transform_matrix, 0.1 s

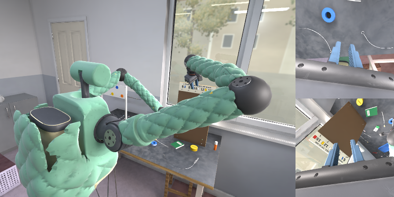R 666 -364 627, 60 3 -80, -73 43 -53, 30. L 630 -127 172, 3 9 -100, -22 -97 -10, 22. Base. Camera -367 -733 856, 76 57 -30, 61 -79 4
right matrix: -0.333 -0.731 0.596 0.666 -0.900 0.435 0.031 -0.364 -0.282 -0.526 -0.803 0.627; gripper: 0.030
left matrix: 0.976 -0.215 0.031 0.630 -0.217 -0.972 0.092 -0.127 0.011 -0.097 -0.995 0.172; gripper: 0.022
base: 0.000 0.000 0.000

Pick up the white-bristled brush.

right matrix: -0.332 -0.731 0.596 0.666 -0.900 0.435 0.031 -0.364 -0.282 -0.526 -0.802 0.627
left matrix: 0.999 -0.052 0.014 0.621 -0.053 -0.996 0.066 -0.166 0.010 -0.067 -0.998 0.179
